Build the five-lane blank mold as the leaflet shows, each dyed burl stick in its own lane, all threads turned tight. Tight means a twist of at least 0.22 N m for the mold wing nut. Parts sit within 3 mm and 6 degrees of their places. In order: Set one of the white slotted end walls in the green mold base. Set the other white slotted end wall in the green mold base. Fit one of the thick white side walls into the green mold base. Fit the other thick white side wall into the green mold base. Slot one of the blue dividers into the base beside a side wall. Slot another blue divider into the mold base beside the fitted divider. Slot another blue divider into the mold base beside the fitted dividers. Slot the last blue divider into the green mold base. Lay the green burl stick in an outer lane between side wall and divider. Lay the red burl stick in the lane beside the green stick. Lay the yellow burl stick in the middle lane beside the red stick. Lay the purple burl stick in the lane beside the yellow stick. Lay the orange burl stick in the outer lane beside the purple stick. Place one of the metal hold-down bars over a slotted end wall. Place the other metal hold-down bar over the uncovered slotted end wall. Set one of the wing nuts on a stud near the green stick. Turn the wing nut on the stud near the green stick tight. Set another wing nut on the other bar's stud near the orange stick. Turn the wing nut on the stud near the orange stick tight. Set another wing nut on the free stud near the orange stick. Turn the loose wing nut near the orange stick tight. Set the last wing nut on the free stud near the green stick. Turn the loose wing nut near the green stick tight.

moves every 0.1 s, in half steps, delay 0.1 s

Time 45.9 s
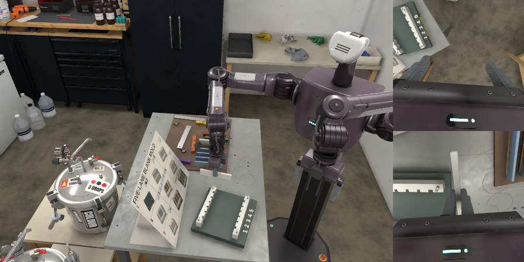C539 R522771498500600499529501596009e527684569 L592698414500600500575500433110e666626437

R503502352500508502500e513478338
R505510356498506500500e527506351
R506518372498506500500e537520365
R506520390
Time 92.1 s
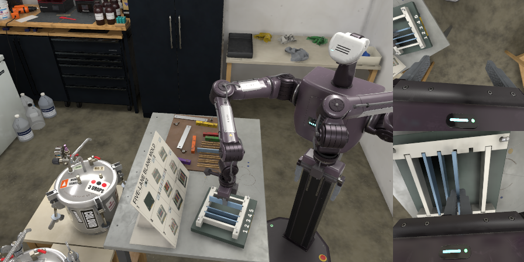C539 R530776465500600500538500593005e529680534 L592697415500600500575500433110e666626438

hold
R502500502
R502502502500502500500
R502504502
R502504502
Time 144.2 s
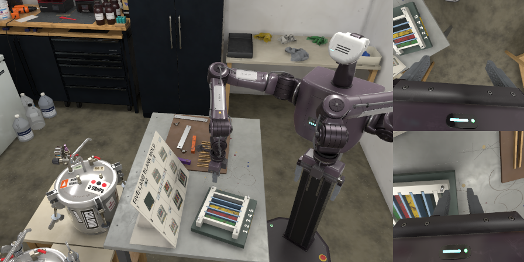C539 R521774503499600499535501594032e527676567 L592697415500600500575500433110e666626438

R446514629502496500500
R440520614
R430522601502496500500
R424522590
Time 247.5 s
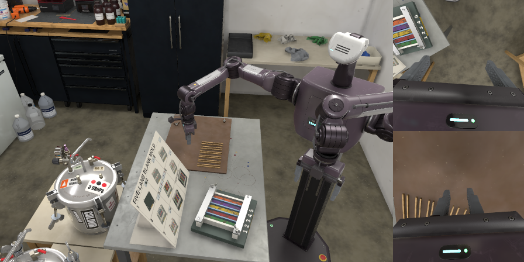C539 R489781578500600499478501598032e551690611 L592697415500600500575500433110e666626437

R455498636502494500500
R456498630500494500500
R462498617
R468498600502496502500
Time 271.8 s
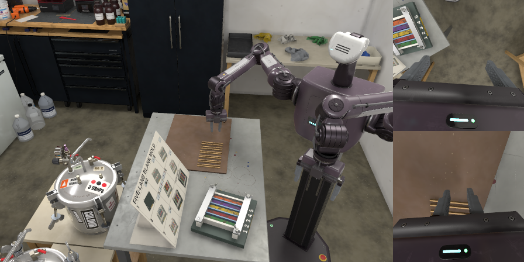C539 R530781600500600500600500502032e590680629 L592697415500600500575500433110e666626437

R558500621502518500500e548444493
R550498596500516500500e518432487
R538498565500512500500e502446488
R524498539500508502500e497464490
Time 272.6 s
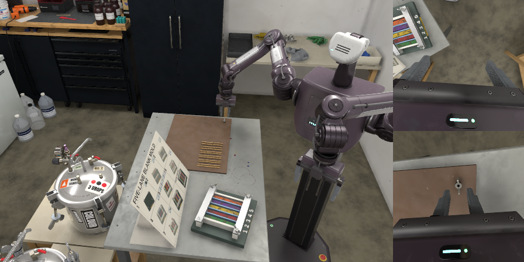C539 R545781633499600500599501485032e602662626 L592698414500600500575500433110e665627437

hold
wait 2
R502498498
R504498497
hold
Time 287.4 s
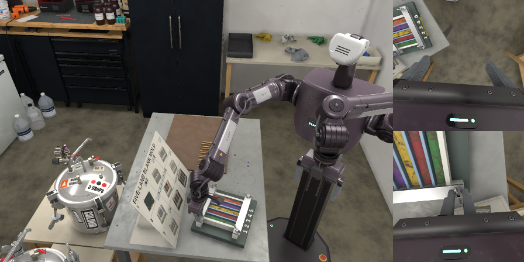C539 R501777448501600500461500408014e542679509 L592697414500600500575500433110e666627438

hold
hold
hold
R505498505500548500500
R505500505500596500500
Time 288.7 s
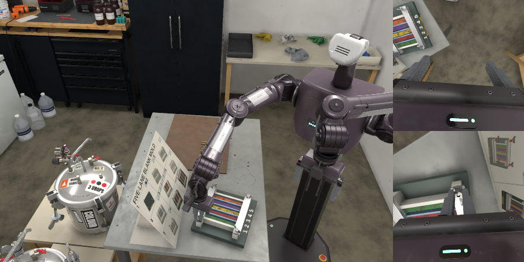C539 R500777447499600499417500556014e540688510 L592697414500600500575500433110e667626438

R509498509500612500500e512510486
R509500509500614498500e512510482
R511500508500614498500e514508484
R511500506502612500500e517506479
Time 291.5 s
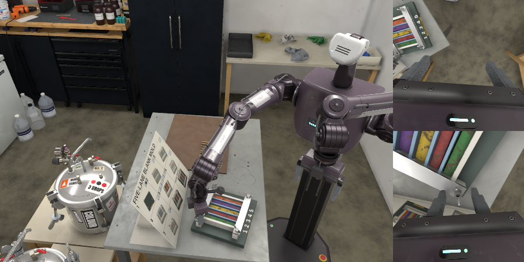C539 R501777448501600500531500405049e542690507 L592697414500600500575500433110e666626438

R507498505500390500500
R505498507500388500500e505482493
R505498507500388500500e503478493
R505498505500388500500e509490491
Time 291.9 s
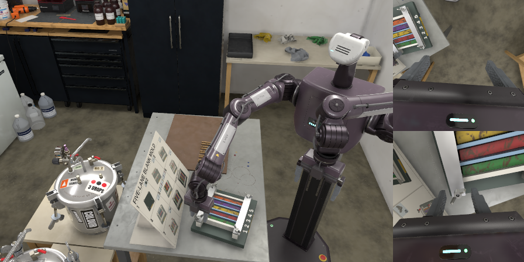C539 R501777448500600501592500461049e542686508 L592697414500600500575500433110e666626438

R505498505500388500500e509504491
R505498503500388500500e508508489
R505500505500388500500e507510493
R505498503500388500500
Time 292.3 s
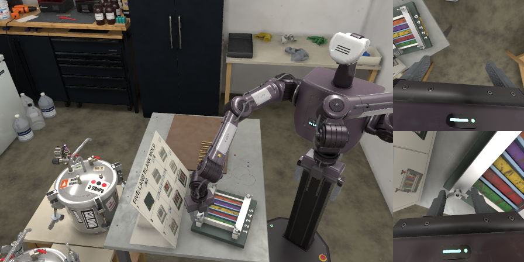C539 R501777448500600501589500545049e542683508 L592697414500600500575500433110e666626437

R503498506500390500500e507508491
R505496503498390500500e501512496
R505500505500388500500
R503498506500388500500e507506491
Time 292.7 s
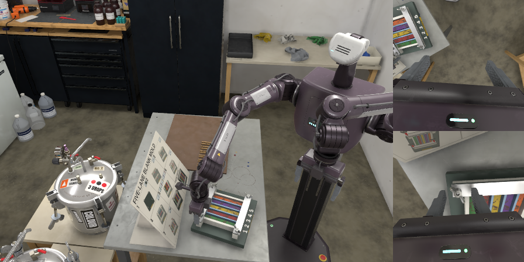C539 R501777448500600500525500597049e541683509 L592697414500600500575500433110e666626437

R505496503500388500500e507512491
R505500503500388500500e507510491
R505498503498388500500e503508495
R503496504498388500500e505508495
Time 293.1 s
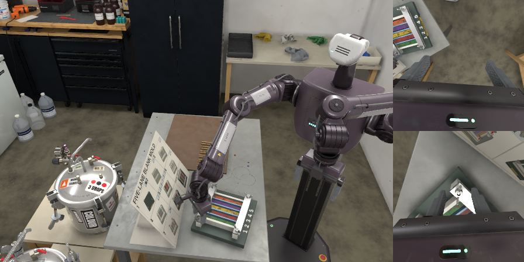C539 R501777448500600500442500581049e541683509 L592698414500600500574500433110e666627438

R503500506500388500500e508508489
R507500505500388500500e509510491
R505496503500388500500e508508489
R505498503500388500500e510508486
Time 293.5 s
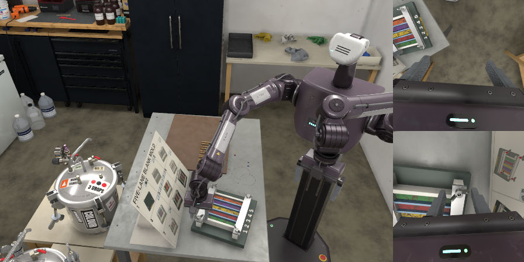C539 R501777448500600499400500509049e540683510 L592697414500600500575500433110e666626438

R505498503500388500500e510510486
R505496503498388500500 Le491498495
R505498505500388500500e510494486
R503498506500396500460
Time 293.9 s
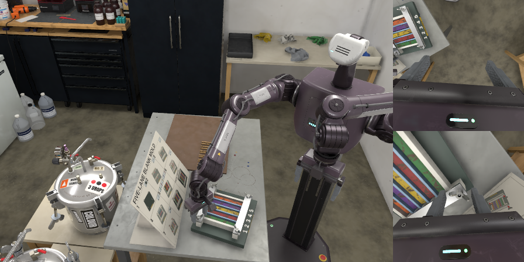C539 R501777448501600499429500430049e541682510 L592697414500600500575500433110e666627438

R505500505500438500460
R505496503500480500460
R505500503500498500460
R503500504500500500470
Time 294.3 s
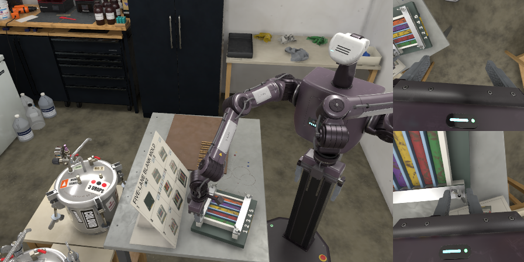C539 R501777448501600500461500408023e541680509 L592697414500600500575500433110e666626437

hold
hold
hold
R505500505500550500500
R505500505500598500500
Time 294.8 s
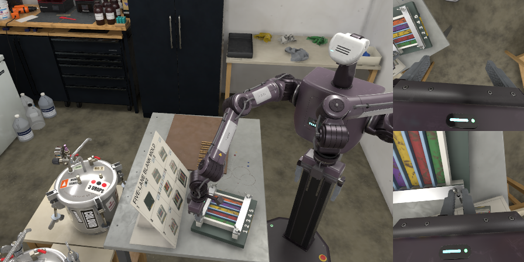C539 R501777448501600499456500410014e541680509 L592697414500600500575500433110e666626437

R505500505500612500500
R505498507500612500500
R505498507500612500500
R507498507500612500500
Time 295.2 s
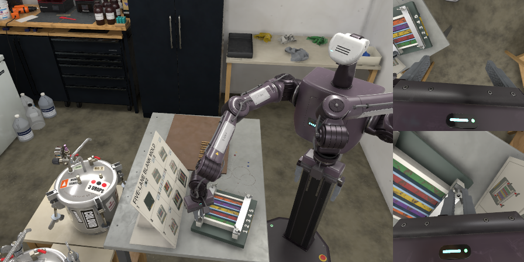C539 R501777447500600499404500473014e540684510 L592698414500600500575500433110e666626437

R507498507500614500500
R507500507500614500500
R507500507500614500500e512514482
R509498507500612500500e512506484
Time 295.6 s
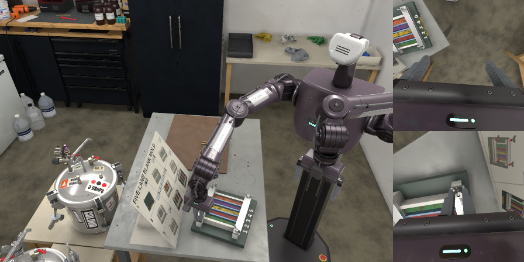C539 R501777448499600499417500556014e540688510 L592697414500600500575500433110e667626437

R509500507500612498500e512506486
R509500507500612498500e514506484
R509500507502612500500e517508477
R509500507502612500500e519510477
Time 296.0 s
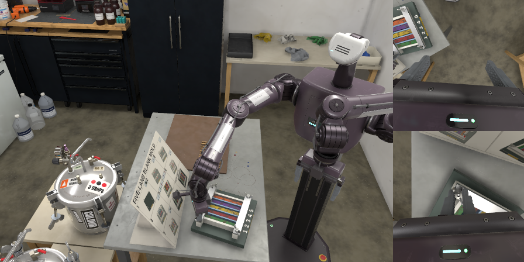C539 R500777448499600500488500599014e541688509 L592697414500600500575500433110e666626437

R509500507500612500500e514512482
R509498507500614498500e512506484
R509498505500614498500e516506484
R509498505500612500500e514508484
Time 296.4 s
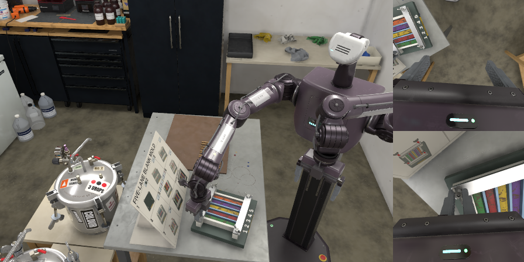C539 R500777448499600501568500573014e542688508 L592698414500600500575500433110e666626437

R509500505500612500500e512508484
R509500505500612500500e510506488
R508500503500612500500e512508486
R508500503500612500500e512508486
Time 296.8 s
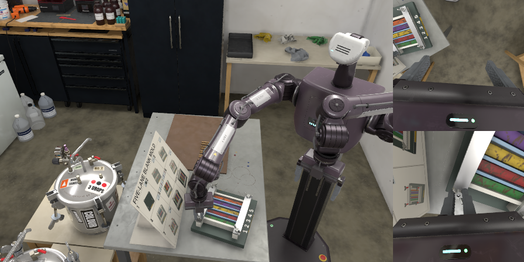C539 R501777448500600501600500496014e542688507 L592697414500600500575500433110e666626437

R507500503500612500500e512508486
R507500503500612500500e510508488
R507498503500612500500
R507498503500612500500e511512490
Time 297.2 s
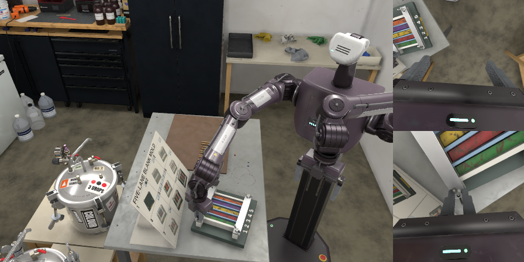C539 R501777448501600501562500421014e543689507 L592697415500600500575500433110e666626437

R505498503500612500500
R505498505500604500535
R505498505498564500500
R505498505498522500500
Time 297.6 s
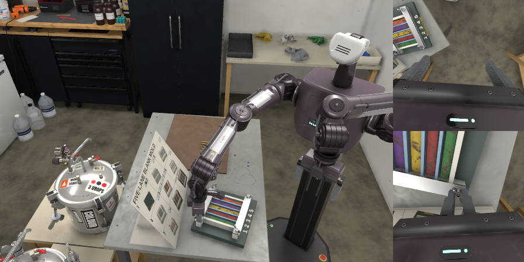C539 R501777448501600500488500401014e543691506 L592697414500600500575500433110e666626437

hold
hold
R507498507
R507498507500492500500
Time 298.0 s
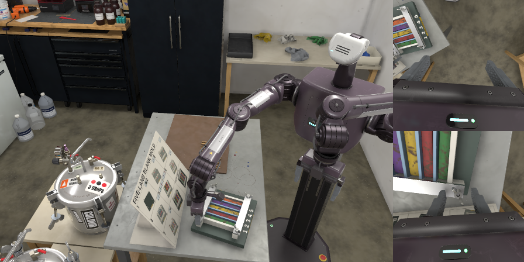C539 R501778448501600499484500401049e542691507 L592697414500600500575500433110e666626437

R507498507500452500500
R507498505500410502500
R507498505500392502500
R505496507500388500500
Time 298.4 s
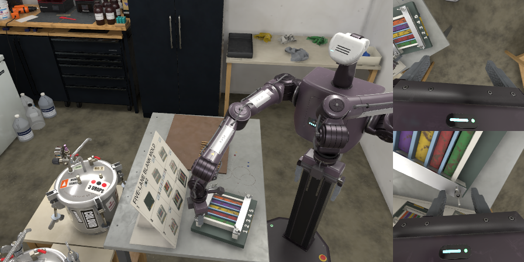C539 R501778448501600500530500405049e543691507 L592697414500600500575500433110e666626437

R507496507500388500500e503484493
R507498505500388500500e505480491
R505498507500388500500
R505498505500388500500
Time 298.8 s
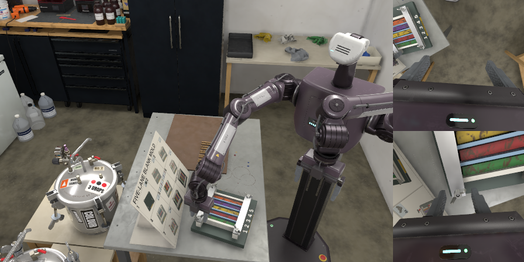C539 R501778448501600501592500461049e542686508 L592697414500600500575500433110e666626437

R505498505500390500500e509504491
R505498503500388500500e508512489
R503500506500388500500e509506493
R505498503500388500500e507506491
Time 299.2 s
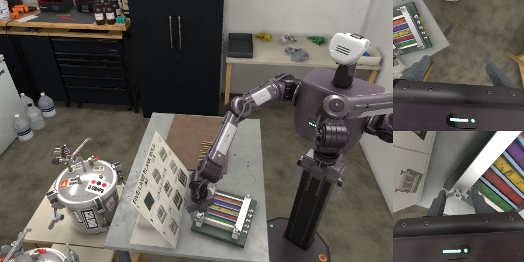C539 R501778448500600501589500545049e542684508 L592698414500600500574500433110e666627437

R505496503500390500500e507508491
R505498505498390500500e502510498
R505498505498388500500
R503500506500388500500e506510489
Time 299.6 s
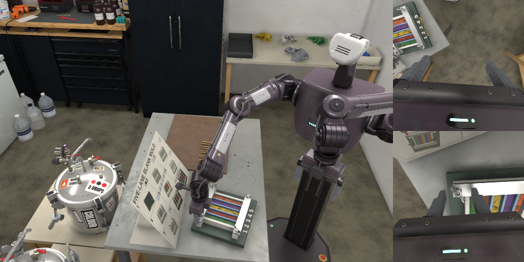C539 R501777448500600500525500597049e541683509 L592697414500600500575500433110e666626438

R505498503500388500500e506516489
R505498503500388500500e507510491
R503498504500388502500e507506491
R505498503500388500500e507506491
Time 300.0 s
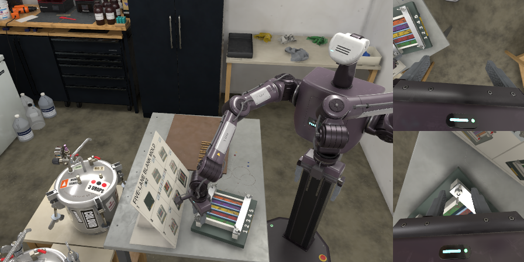C539 R501778448499600500442500581049e541683509 L592697414500600500575500433110e666626437

R505498505500388500500e505508493 Le490502501
R505496503498388500500e505510493
R503498506500388500500
R505502505500388500500e508512489
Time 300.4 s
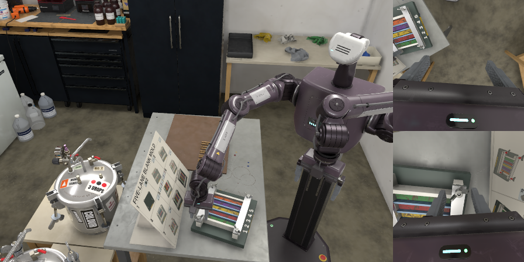C539 R501777448500600499400500509049e540683510 L592697414500600500575500433110e666626438

R504496501500388500500e510514486
R505498503500388500500
R505498503500388500500e512494486
R505498505500398500460
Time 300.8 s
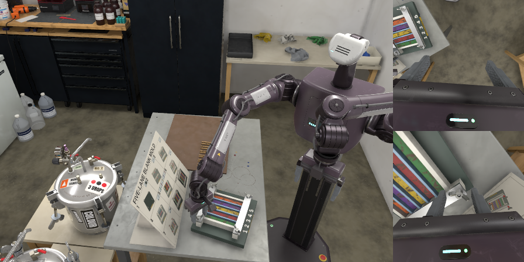C539 R501777448500600499429500430049e541682509 L592697414500600500575500433110e666627438

R505498505500436500460
R503496506500478500460
R505498503500498500460
R505500503500502500470
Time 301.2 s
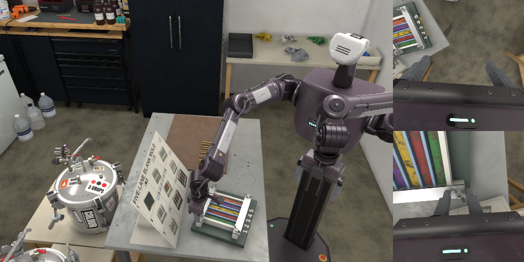C539 R501777448501600500461500408023e541680509 L592697414500600500575500433110e666626438

hold
hold
hold
R505500505500548500500
R505500505500596500500
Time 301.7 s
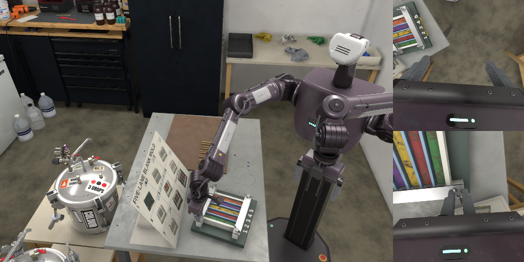C539 R501777448501600499461500408014e541680509 L592697414500600500575500433110e666626438

R505500505500612500500
R505500507500614500500
R505500507500614500500
R507500507500614500500
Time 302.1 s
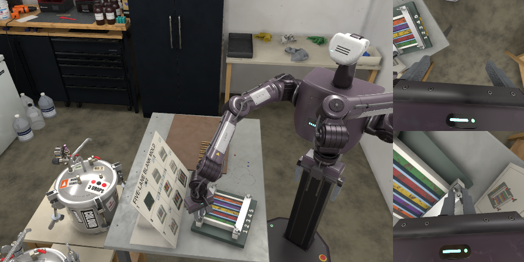C539 R501777447500600499407500463014e540684509 L592697414500600500575500433110e666626438

R507500507500614500500
R507500507500614498500
R507500507500612500500e512512484
R509500507500612500500e510504488
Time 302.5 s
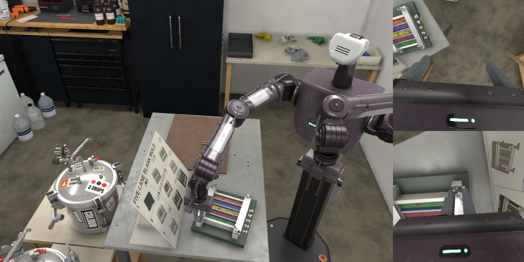C539 R501777447499600499412500547014e541689509 L592697414500600500575500433110e666626438

R509500507500612500500e512508488
R509500507500612500500e512508484
R509500507500614500500e512506484
R509500507500614500500e512504484
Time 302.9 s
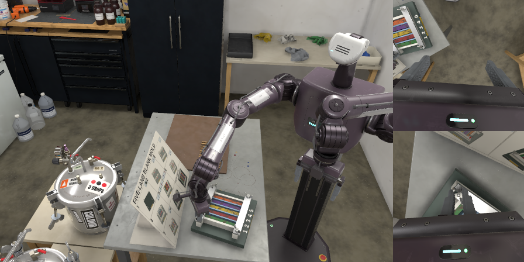C539 R500777448499600500477500597014e541689509 L592697414500600500575500433110e666626437

R509500507500612500500e514508486
R509500505500612500500e516512482
R509500505500612498500e516510482
R509500505500612500500e514508484
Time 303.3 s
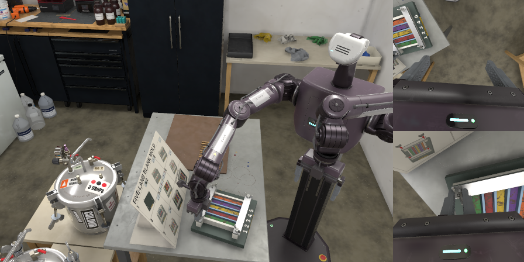C539 R500777448499600501560500580014e542689508 L592697414500600500574500433110e666626438

R509500505500612500500e512508486
R509500505500612500500e512508488
R508500503500614500500e512508486
R508500503500612500500e510504488
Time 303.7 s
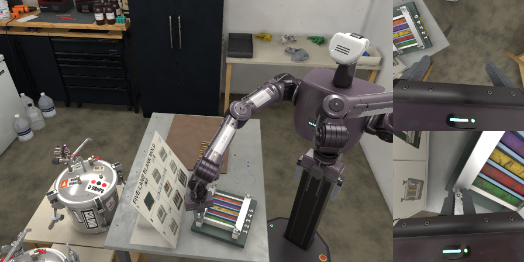C539 R501777448500600501600500507014e543689507 L592697414500600500575500433110e666626438

R507500503500612500500e511504490
R507500503500612500500
R507500503500612500500e509508493
R507500503500612500500
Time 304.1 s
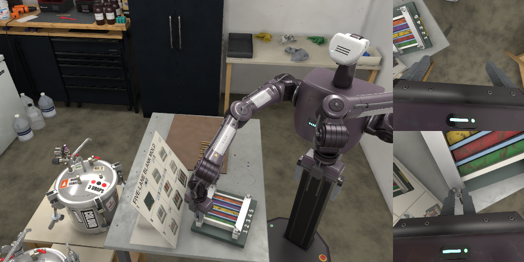C539 R501777448501600501570500429014e543689506 L592697415500600500574500433110e666627438

R505500503500612500500
R505500505500606500535
R505500505498564502500
R505500505500522502500
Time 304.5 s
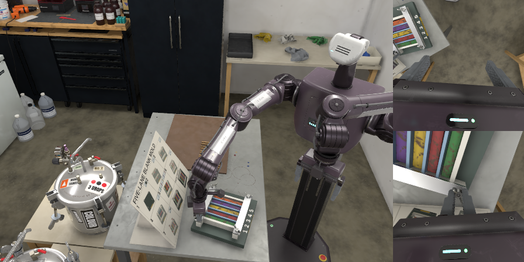C539 R501778448501600500493500400014e543691506 L592697414500600500575500433110e666627438

R505500505500504500500
hold
hold
R507496507498490500500
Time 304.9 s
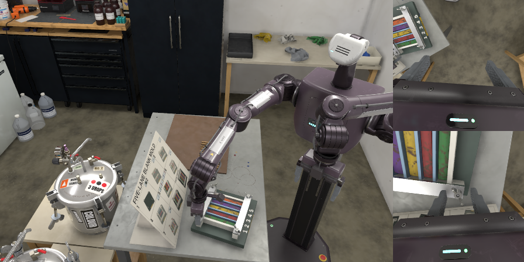C539 R501778447501600500484500401049e543692506 L592698414500600500575500433110e666627438

R507496507498452500500e501494496
R507498507500410500500e509488491
R507498505500392500500e510486488
R507498505500388500500
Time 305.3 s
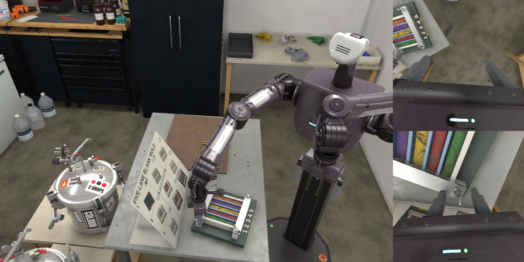C539 R501778448501600500520500402049e542690507 L592697414500600500575500433110e666626437

R505496505500388500500
R505498507500388500500
R505498505500388500500
R505500507500390502500e505498493
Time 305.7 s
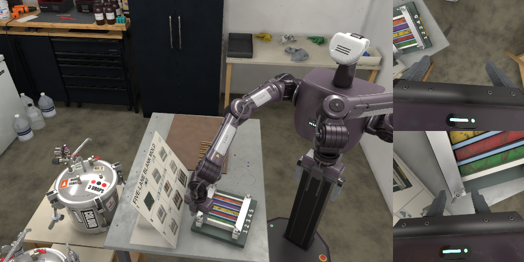C539 R501778448501600501588499452049e542685507 L592697414500600500575500433110e666626437

R505498505498388500500e506506497
R503498506500388500500e507508491
R505498503500388500500e508504489
R505498503500388500500e506506489
